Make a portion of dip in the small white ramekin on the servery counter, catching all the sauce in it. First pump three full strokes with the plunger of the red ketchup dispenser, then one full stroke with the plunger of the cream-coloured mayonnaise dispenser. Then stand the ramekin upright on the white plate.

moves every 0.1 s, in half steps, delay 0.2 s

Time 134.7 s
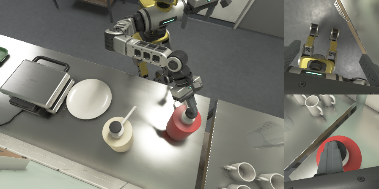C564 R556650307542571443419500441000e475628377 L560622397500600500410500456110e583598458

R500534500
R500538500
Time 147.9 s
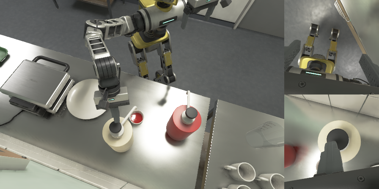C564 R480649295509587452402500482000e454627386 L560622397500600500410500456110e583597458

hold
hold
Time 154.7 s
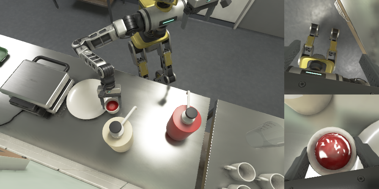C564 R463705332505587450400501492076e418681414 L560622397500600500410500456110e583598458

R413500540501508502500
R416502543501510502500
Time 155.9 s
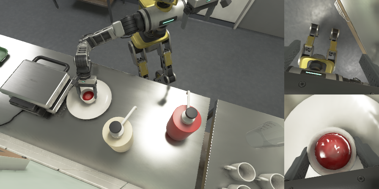C564 R429710348498587451400500504076e418697438 L560622397500600500410500456110e583598458

R500508500
R500510500
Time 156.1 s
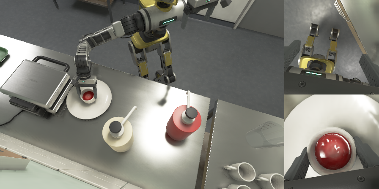C564 R429710348498587451400500504076e418697438 L560622397500600500410500456110e583598458

R500510500
R500510500
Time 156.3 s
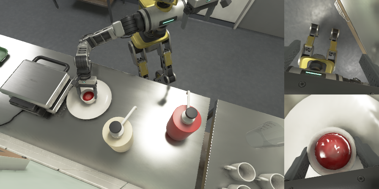C564 R429711348498587451400500504076e419697438 L560622397500600500410500456110e583598458

R500510500
R501510502
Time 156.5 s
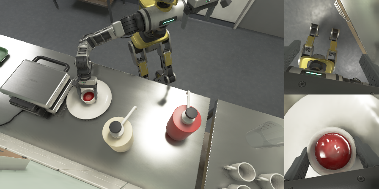C564 R429713348498587451400500504076e419698439 L560622397500600500410500456110e583598458

R500500500
hold
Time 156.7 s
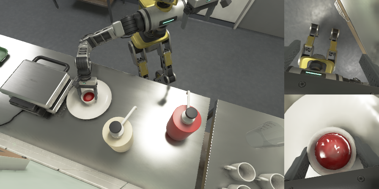C564 R429713348498587450400500504076e419698439 L560622397500600500410500456110e583597458

R500498500500500500500
hold
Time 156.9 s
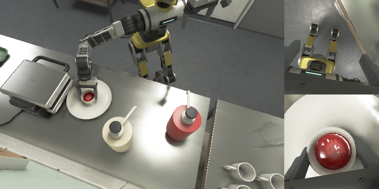C564 R429713348498587450400500504076e419698439 L560622397500600500410500456110e583597458

hold
hold
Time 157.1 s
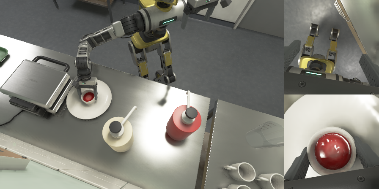C564 R429713348498587450400500504076e419698439 L560622397500600500410500456110e583598458

R500500500500500500534
hold
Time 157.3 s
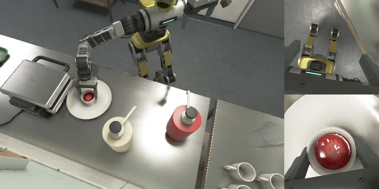C564 R429713348498587450400500504076e419698439 L560622397500600500410500456110e583598458

hold
hold
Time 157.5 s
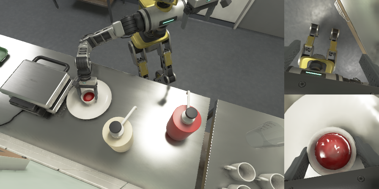C564 R429713348498587450400500504078e419698439 L560622397500600500410500456110e583598458

R501498502
R501482508
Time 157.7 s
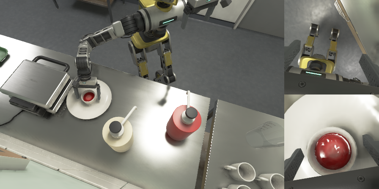C564 R429713348498587450400500504110e419698439 L560622397500600500410500456110e583597458

R501460519
R502436527
